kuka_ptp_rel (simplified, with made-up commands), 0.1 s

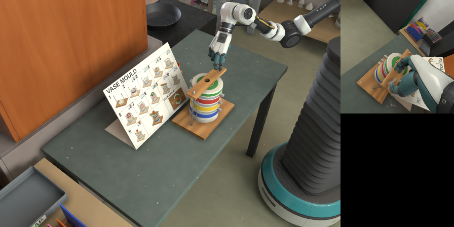R joints 41 14 85 37 -97 -34, 588 -255 253, 0 -1 -100, 75 66 -1, 42, tips 15 18 124, 24 76 125, 6 75 125, -10 40 67, -21 39 60. Torso joints 444. Base. Camera 1246 722 1148, -27 -64 -72, -92 39 0

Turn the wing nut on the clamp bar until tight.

PTP_REL {A1 2.21, A2 0.52, A3 -3.82, A4 2.92, A5 -2.22, A6 -6.67}
GRIP(42.7)
